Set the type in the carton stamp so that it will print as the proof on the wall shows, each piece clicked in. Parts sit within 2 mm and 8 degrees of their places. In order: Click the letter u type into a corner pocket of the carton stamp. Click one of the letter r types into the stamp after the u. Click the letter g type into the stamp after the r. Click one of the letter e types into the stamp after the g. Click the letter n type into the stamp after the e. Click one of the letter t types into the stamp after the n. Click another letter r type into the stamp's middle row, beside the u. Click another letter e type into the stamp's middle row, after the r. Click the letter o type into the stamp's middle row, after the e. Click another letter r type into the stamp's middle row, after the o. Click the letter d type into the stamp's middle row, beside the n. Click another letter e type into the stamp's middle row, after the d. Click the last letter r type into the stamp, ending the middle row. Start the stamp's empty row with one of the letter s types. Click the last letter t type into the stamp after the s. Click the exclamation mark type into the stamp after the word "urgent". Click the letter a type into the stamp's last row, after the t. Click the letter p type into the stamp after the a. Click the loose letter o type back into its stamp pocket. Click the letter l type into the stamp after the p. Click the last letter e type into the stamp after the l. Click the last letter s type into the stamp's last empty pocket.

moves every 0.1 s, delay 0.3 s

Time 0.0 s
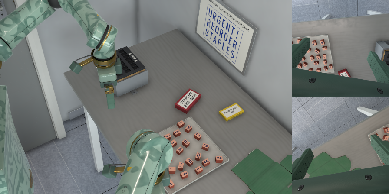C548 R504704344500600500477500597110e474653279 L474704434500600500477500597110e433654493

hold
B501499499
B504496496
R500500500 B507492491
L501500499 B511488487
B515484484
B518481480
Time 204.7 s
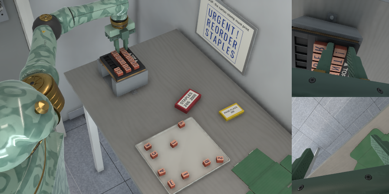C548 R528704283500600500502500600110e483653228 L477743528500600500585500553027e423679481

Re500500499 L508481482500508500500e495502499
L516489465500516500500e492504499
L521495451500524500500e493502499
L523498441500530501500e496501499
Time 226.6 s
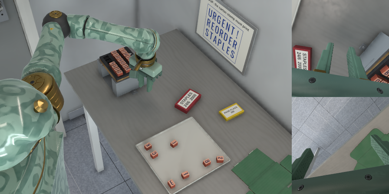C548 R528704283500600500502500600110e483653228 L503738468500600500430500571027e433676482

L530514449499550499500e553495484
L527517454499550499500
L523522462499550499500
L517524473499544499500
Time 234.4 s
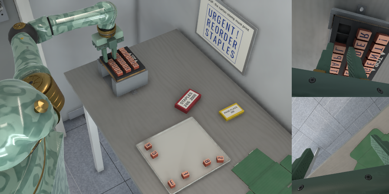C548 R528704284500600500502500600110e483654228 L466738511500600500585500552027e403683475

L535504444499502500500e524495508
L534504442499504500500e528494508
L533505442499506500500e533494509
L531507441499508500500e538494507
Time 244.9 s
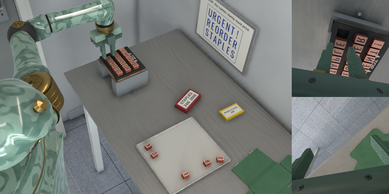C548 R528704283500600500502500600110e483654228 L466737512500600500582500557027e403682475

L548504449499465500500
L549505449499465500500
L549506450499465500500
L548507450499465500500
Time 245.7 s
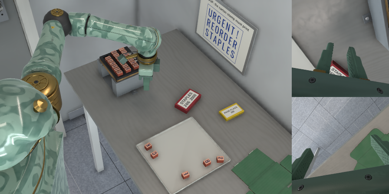C548 R528704283500600500502500600110e483653228 L505740473499600500502500600027e432674482

L548508451500465500500
L549507451500465499500
L548509451500465499500
L549509451500465499500
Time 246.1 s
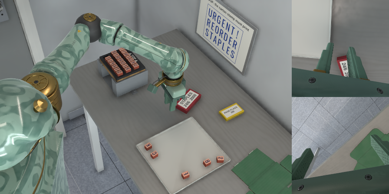C548 R528704283500600500502500600110e483653228 L526744451499600500452500588027e457676478

L549510451500465500500
L546511454500465500500
L541511459500465499500
L533510468500469499500
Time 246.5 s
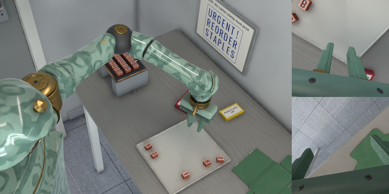C548 R528704283500600500502500600110e483653228 L550748428498600500412499547027e487677460

L522510478500476499500
L513508488500485498500
hold
L501500501500498499500
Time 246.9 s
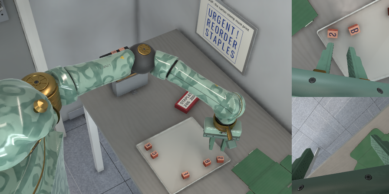C548 R528704283500600500502500600110e483653228 L563753415498600499400498509027e499679446

L500499501
hold
L501505499
L503515498
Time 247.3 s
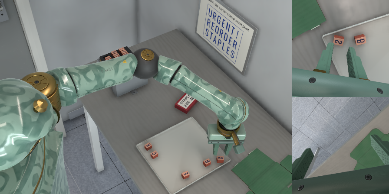C548 R528704283500600500502500600110e483653228 L565754413500600499400500499027e501680441

L503519497500499500500
L502516498
L500511500
L499507500
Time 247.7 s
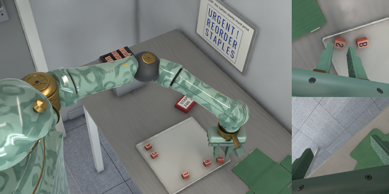C548 R528704283500600500502500600110e483653228 L566759412500600499400500499027e502682440

L499504500
hold
L500500500
L500499500500500500473
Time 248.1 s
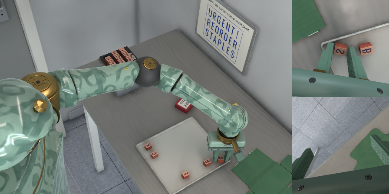C548 R528704283500600500502500600110e483653228 L566763412500600499400500498027e503685438

hold
hold
hold
hold
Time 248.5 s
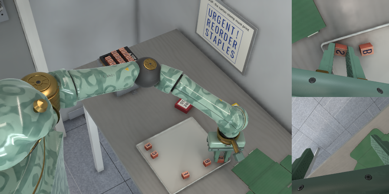C548 R528704283500600500502500600110e483653228 L566763412499600499400499498021e503685438

hold
L499487500e500489503
L498473501500502500500
L492464508500510500500
L482463518500520500500
L470467530500530500500
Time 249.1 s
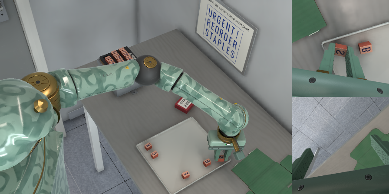C548 R528704283500600500502500600110e483653228 L566758412500600499400500499021e502681439

L460472540500538500500
L455477546500541501500
L453482549501541501500
L453486549501540501500
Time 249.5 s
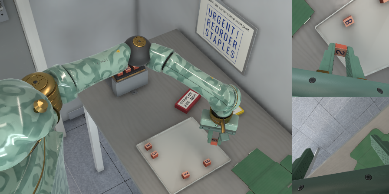C548 R528704283500600500502500600110e483654228 L557746421501600500405501531021e496676450

L452488549500539501500
L452491549500538501500
L452493550501537500500
L452494550501536500500
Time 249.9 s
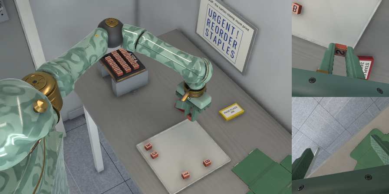C548 R528704283500600500502500600110e483654228 L535738443500600499445501583021e469674473

L451494550501534501500
L451496549500533501500
L451497550500531500500
L452497550501530500500e447504500
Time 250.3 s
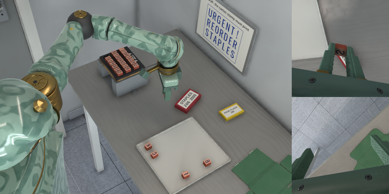C548 R528704283500600500502500600110e483654228 L518735461501600500488500599021e451674480

L452498550501528500500e452508497
L452500549501527500500
L452500549501526500500
L451502550501525501500
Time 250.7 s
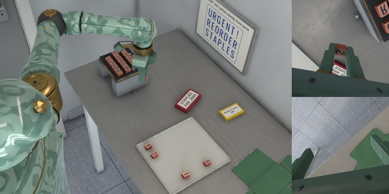C548 R528704283500600500502500600110e483654228 L497734482500600499532500595021e427675482

L453502549501524500500e473512491
L457503545501523500500e479513492
L463504539501521500500e485512493
L473505529501517500500e492509496
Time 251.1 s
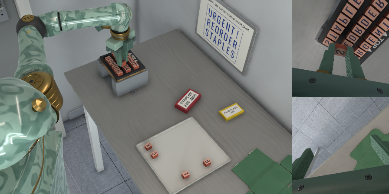C548 R528704283500600500502500600110e483653228 L477734503500600499565501576021e411678478

L481506519501512500500e496508498
L491503510501506500500
L497501503501502500500
hold
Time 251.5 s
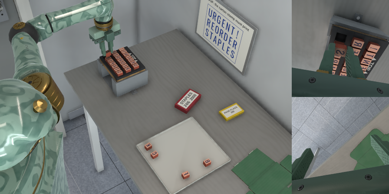C548 R528704283500600500502500600110e483654228 L463736517500600499584501555021e404683476

hold
L500505500
L500510501500501500500
L500511501
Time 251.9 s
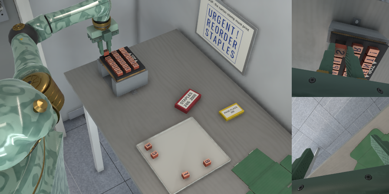C548 R528704283500600500502500600110e483654228 L461737518500600500586500552021e403684475

L500509500500500500500
L499505499
hold
L500500500
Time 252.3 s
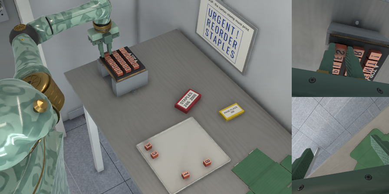C548 R528704283500600500502500600110e483654228 L461741519500600499586500551021e404685475

hold
L500501500
L500506500
L500511500
L500510500
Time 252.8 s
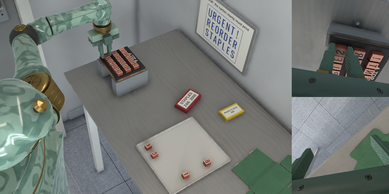C548 R528704283500600500502500600110e483654228 L461742519500600500586500551021e404685475

L500509500
L500505500e500506499
L499501500e499504499
hold
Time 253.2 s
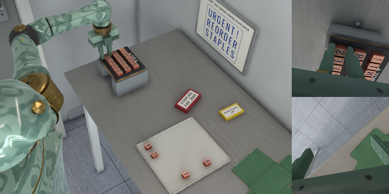C548 R528704283500600501502499600110e483653228 L461743518500600500586500551021e404685475

hold
L500500500
hold
L500501500500500500510
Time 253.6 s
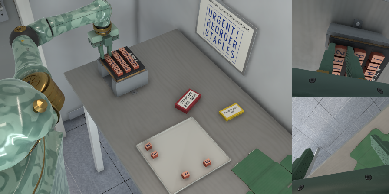C548 R528704283500600500502500600110e483653228 L461743518500600500586500551021e404686475

L500501500500500500506
hold
hold
L500497500
L499487500
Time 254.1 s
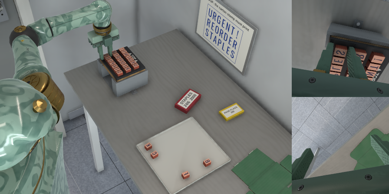C548 R528704283500600500502500600110e483653228 L461743518499600500586500551027e404686475

L500476500
L504463502
L509453505500500500540e512485506
L514448507499500500540e521483509
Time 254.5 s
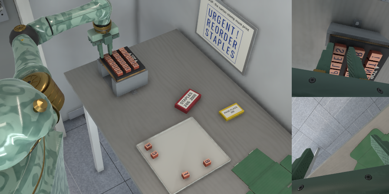C548 R528704283500600500502500600110e483653228 L461740519500600500586500551027e404685475

L516449509499500500540e523482508
L514461508500500500530
L511475506
L507487503
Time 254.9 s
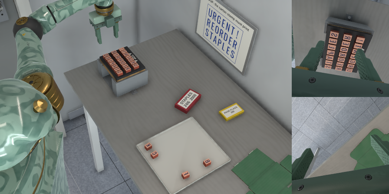C548 R528704283500600500502500600110e483654228 L466720521500600499586500551069e408679478

hold
hold
hold
hold
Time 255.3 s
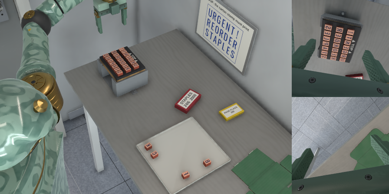C548 R528704283500600500502500600110e483654228 L470710523500600500586500551090e415674480

hold
hold
hold
hold
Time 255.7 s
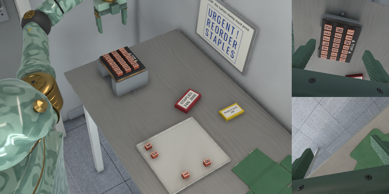C548 R528704283500600500502500600110e483653228 L470710523500600500586500551090e415674480

hold
hold
hold
hold
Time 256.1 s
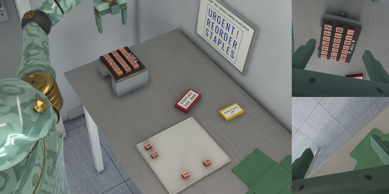C548 R528704283500600500502500600110e483653228 L470710523500600500586500551090e415674480

done
